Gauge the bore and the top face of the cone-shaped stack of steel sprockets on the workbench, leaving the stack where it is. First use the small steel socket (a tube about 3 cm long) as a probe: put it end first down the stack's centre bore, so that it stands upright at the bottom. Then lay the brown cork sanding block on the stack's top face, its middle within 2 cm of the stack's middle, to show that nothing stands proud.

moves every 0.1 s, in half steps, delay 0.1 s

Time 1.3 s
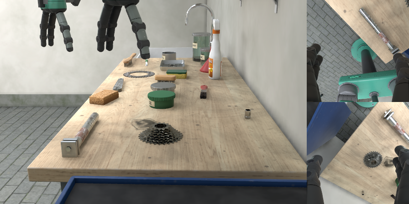C517 R487529436500600500437500578126t500425646i512574647m488574647e442449393 L434534502500600500563500422126t500575645i512426647m488426647e383456467

hold
R512506512500500500500t500506500i500494500m500494500
R534514529502500497500t500512500i500489500m500489500
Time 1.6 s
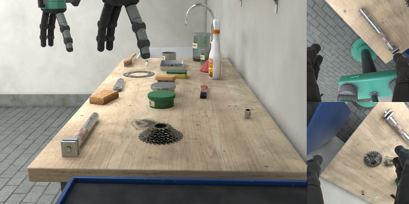C517 R488529437500600500437500578126t500426646i512572647m488572647e442450394 L435534502500600500563500422126t500575645i512426647m488426647e383456467

R555524548505500496500t500511500i500489500m500489500
R570528559506498494500t500509499i500490499m500490499
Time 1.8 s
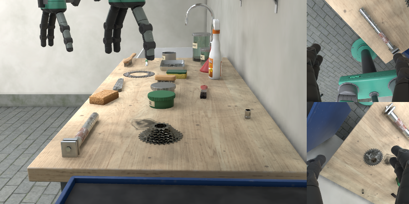C517 R493531441501600501437500578111t500435646i512564647m488564647e447451398 L435534502500600500563500422126t500575645i512426647m488426647e383456467

R577530566508498491500t500507500i500489500m500489500
R581532571509498489500t500506500i500489500m500489500
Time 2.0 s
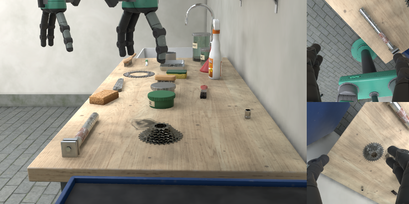C517 R501534448503600503437500577101t500440646i512558647m488558647e454454403 L435534502500600500563500422126t500575645i512426647m488426647e383456467

R581532571509498489500t500506500i500488500m500488500
R581534571509498489500t500506500i500489500m500489500
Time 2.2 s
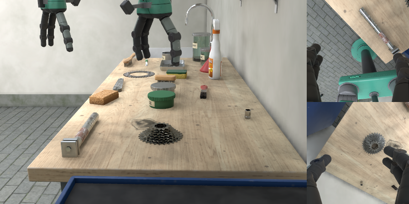C517 R509538455506600506436500577090t500443646i512551647m488551647e460457409 L435534502500600500563500422126t500575645i512426647m488426647e383456467

R581530571510498487500t500507500i500489500m500489500
R581532571510498487500t500508500i500488500m500488500
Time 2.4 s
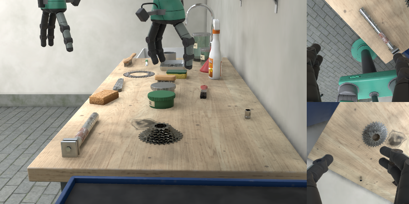C517 R518541463510599509436500577080t500447646i512544647m488544647e466461414 L435534502500600500563500422126t500575645i512426647m488426647e383456467

R580534570510498487500t500509500i500488500m500488500
R581534568513500486500t500509500i500488500m500488500
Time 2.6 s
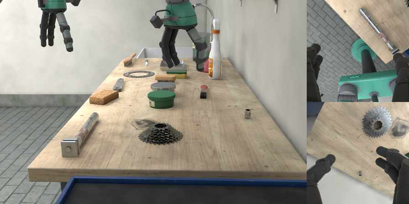C517 R526545470513598511435500576068t500452646i512537647m488537647e471465419 L435534502500600500563500422126t500575645i512426647m488426647e383456467

R581536568513500486500t500509500i500495500m500495500
R581538568510498487500t500509500i500495500m500495500
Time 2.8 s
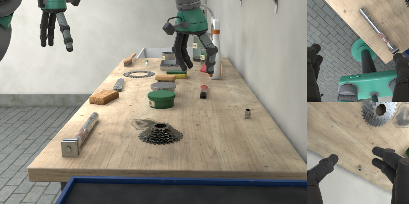C517 R535548477517597515435499576057t500458646i512531647m488531647e477470424 L435534502500600500563500422126t500575645i512426647m488426647e383456467

R580540570510498487500t500511500i500497500m500497500
R579540567510498487500t500501500i500498500m500498500
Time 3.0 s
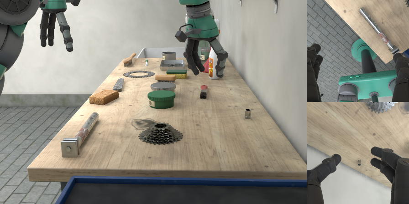C517 R543552484520596518435500576049t500463646i512530647m488530647e482476430 L435534502500600500563500422126t500575645i512426647m488426647e383456467

R577546566511498490500t500508498i500492498m500492498
R577544566512498488500t500503500i500499500m500499500
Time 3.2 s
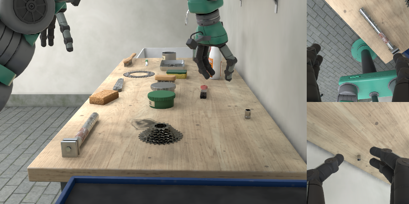C517 R551557491523595521434500575046t500465646i512528647m488528647e488482435 L435534502500600500563500422126t500575645i512426647m488426647e383456467

R574554564509500489500t500505500
R570556562509500489500t500504500i500498500m500498500
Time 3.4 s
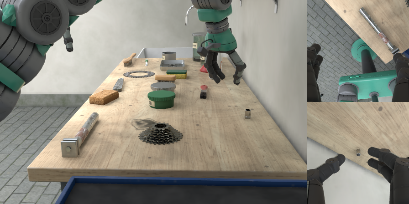C517 R559562497526594523434500575041t500469645i512527647m488527647e493490439 L435534502500600500563500422126t500575645i512426647m488426647e383456467

R561558554t500502500i500501500m500501500
R549546543
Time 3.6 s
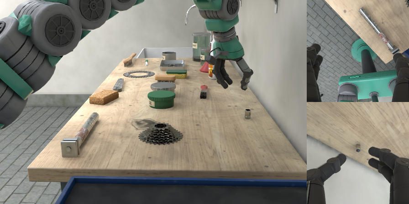C517 R565568503528593525434500575038t500471645i512526646m488526646e498498444 L435534502500600500563500422126t500575645i512426647m488426647e383456467

R531530527502498497500
R515514514
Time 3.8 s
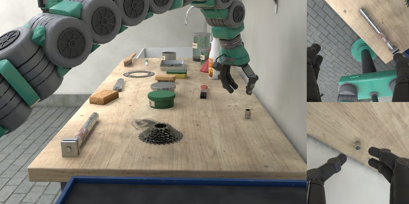C517 R569572506528593525433500575040t500471645i512527646m488527646e501504447 L435534502500600500563500422126t500575645i512426647m488426647e383456467

R503500502502500497500
R500498500
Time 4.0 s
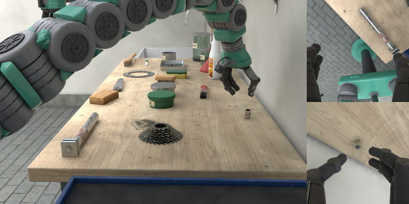C517 R569572507529592526433500575040t500471645i512528646m488528646e501504448 L435534502500600500563500422126t500575645i512426647m488426647e383456467

hold
R509512508t500505500i500495500m500495500
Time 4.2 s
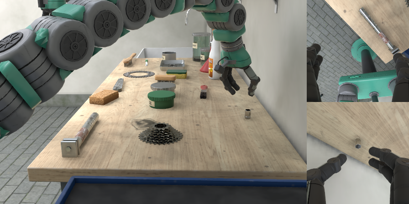C517 R569572507529592526433500575040t500471645i512528646m488528646e501504447 L435534502500600500563500422126t500575645i512426647m488426647e383456467

R524530519499500502500
R533554526t500501500i500499500m500499500
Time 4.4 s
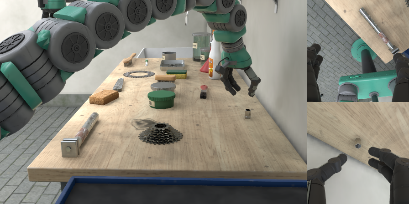C517 R571575508529592526433500575033t500474645i512525646m488525646e503508449 L435534502500600500563500422126t500575645i512426647m488426647e383456467

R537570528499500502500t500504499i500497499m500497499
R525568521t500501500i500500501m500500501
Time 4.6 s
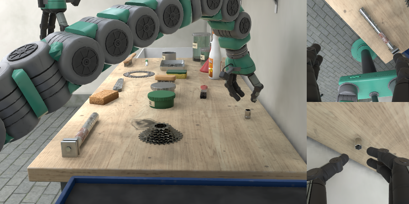C517 R575581511528593525433500575033t500474645i512524646m488524646e507518453 L435534502500600500563500422126t500575645i512426647m488426647e383456467

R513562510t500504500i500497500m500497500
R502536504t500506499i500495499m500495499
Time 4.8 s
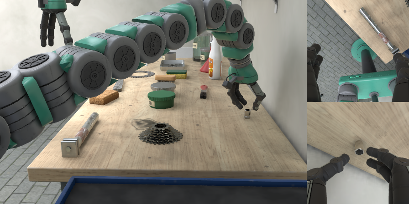C517 R577588513528593525433500575030t500476645i512523647m488523647e509523455 L435534502500600500563500422126t500575645i512426647m488426647e383456467

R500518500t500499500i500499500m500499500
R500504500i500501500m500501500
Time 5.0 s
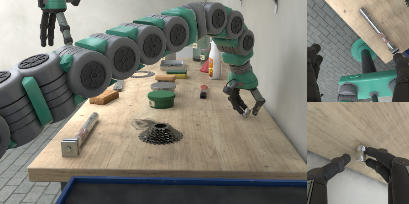C517 R576590513528593525433500575024t500479645i512521646m488521646e509523454 L435534502500600500563500422126t500575645i512426647m488426647e383456467

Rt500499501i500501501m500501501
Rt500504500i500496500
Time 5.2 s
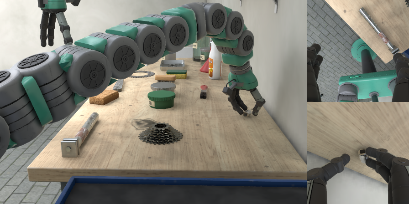C517 R577590513528593525433500575029t500477645i512522646m488522647e509523454 L435534502500600500563500422126t500575645i512426647m488426647e383456467

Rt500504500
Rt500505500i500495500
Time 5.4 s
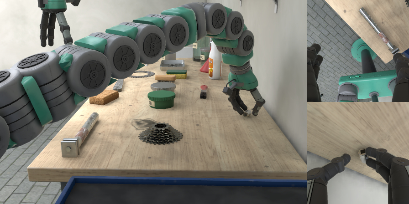C517 R577590513528593525433500575024t500480645i512519647m488522647e509523454 L435534502500600500563500422126t500575645i512426647m488426647e383456467

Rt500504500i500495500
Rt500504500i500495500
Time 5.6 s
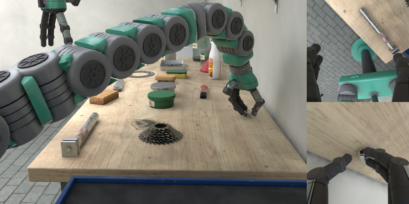C517 R577590513528593525433500575020t500482645i512517647m488522647e509523454 L435534502500600500563500422126t500575645i512426647m488426647e383456467

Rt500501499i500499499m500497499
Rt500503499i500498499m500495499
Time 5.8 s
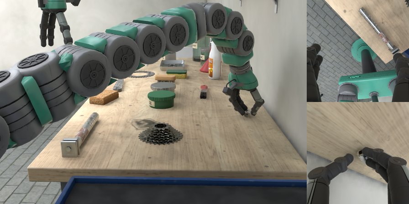C517 R577590513528593525433500575017t500484645i512515647m488522647e509523454 L435534502500600500563500422126t500575645i512426647m488426647e383456467

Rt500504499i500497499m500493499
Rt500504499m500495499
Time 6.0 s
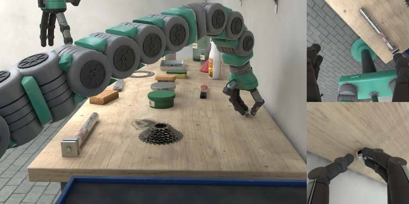C517 R577590513528593525433500575013t500486644i512514646m488518646e509523454 L435534502500600500563500422126t500575645i512426647m488426647e383456467

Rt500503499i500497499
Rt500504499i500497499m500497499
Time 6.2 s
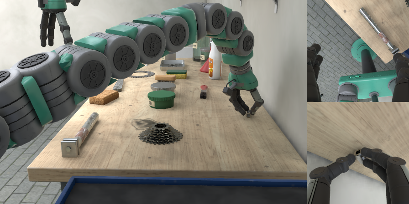C517 R577590513528593525433500575009t500488644i512512645m488516646e509523454 L435534502500600500563500422126t500575645i512426647m488426647e383456467

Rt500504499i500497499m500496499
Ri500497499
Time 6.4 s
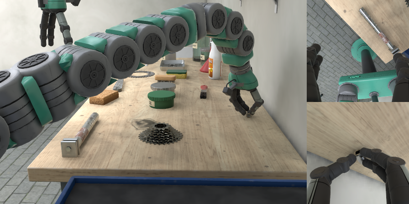C517 R577590513528593525433500575005t500490643i512511645m488514645e509523454 L435534502500600500563500422126t500575645i512426647m488426647e383456467

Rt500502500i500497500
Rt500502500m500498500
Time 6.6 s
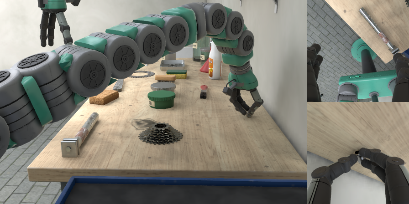C517 R577590513528593525433500575002t500491643i512509645m488513645e509523454 L435534502500600500563500422126t500575645i512426647m488426647e383456467

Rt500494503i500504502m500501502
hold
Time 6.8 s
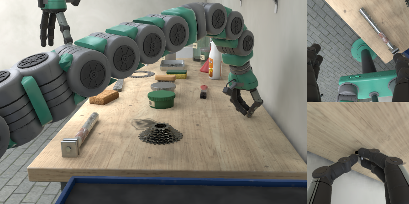C517 R577590513528593525433500575002t500491644i512509645m488512645e509523454 L435534502500600500563500422126t500575645i512426647m488426647e383456467

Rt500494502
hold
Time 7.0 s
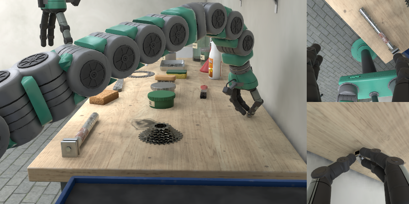C517 R577590513528593525433500575010t500486646i512512646m488514647e509523454 L435534502500600500563500422126t500575645i512426647m488426647e383456467

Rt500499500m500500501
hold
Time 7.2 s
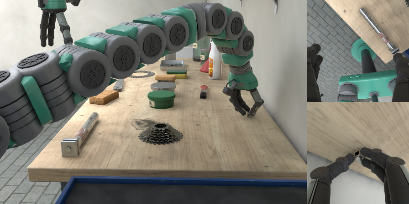C517 R577590513528593525433500575011t500485646i512513646m488514647e509523454 L435534502500600500563500422126t500575645i512426647m488426647e383456467

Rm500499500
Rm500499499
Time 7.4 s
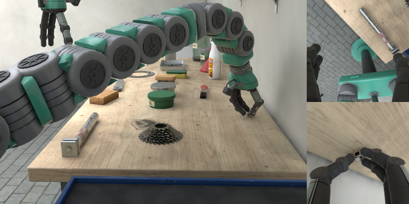C517 R577590513528593525433500575011t500485646i512513646m488514648e509523454 L435534502500600500563500422126t500575645i512426647m488426647e383456467

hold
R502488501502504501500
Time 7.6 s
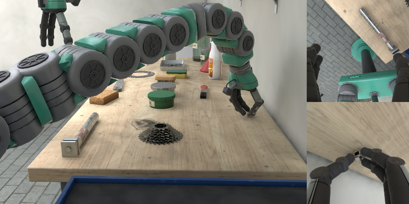C517 R577590513528593525433500575010t500485646i512513646m488513647e509523454 L435534502500600500563500422126t500575645i512426647m488426647e383456467

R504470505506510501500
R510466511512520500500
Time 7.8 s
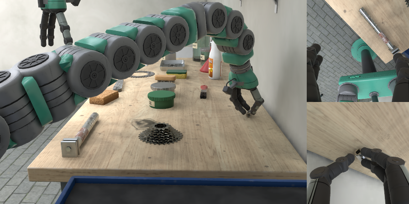C517 R577588513528592526436498577010t500485646i512513646m488513647e509523454 L435534502500600500563500422126t500575645i512426647m488426647e383456467

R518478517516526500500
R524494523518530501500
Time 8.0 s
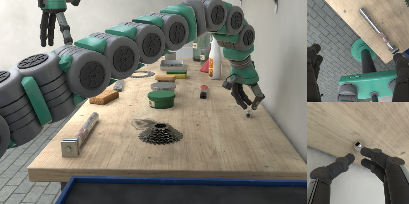C517 R579585515531591528443494582010t500485646i512513646m488513647e508523455 L435534502500600500563500422126t500575645i512426647m488426647e383456467

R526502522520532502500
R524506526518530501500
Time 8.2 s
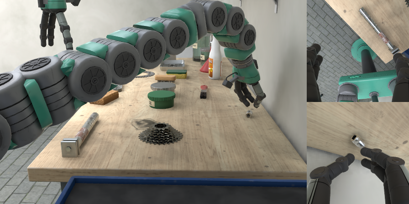C517 R581585517533589530453488587010t500485646i512513646m488513647e509527456 L435534502500600500563500422126t500575645i512426647m488426647e383456467

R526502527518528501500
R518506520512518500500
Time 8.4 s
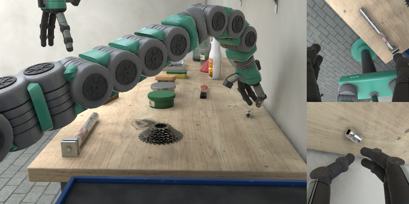C517 R584585520536588532462482591010t500485646i512513646m488513647e510533458 L435534502500600500563500422126t500575645i512426647m488426647e383456467

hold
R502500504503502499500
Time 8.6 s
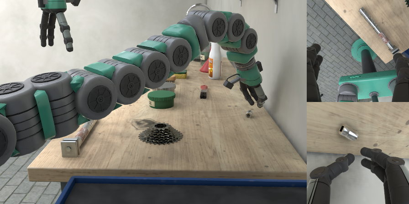C517 R585586521537587533465480592010t500485646i512513646m488513647e511536459 L435534502500600500563500422126t500575645i512426647m488426647e383456467

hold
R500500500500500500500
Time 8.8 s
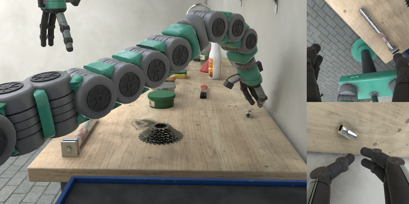C517 R585586521537587534466479592010t500485646i512513646m488513647e511535459 L435534502500600500563500422126t500575645i512426647m488426647e383456467

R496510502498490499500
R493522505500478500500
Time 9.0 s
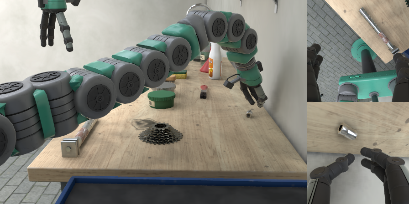C517 R585586521537587534463480591010t500485646i512513646m488513647e511535458 L435534502500600500563500422126t500575645i512426647m488426647e383456467

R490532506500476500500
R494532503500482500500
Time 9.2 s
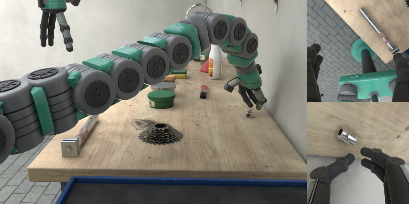C517 R584589522534587537455480587010t500485646i512513646m488513647e511533457 L435534502500600500563500422126t500575645i512426647m488426647e383456467

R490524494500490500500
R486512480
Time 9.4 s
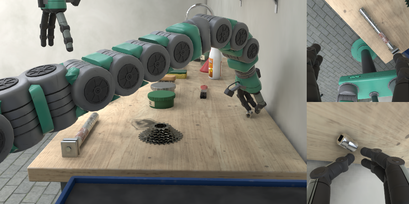C517 R583592522532587538452480585010t500486645i512513646m488513647e511532456 L435534502500600500563500422126t500575645i512426647m488426647e383456467

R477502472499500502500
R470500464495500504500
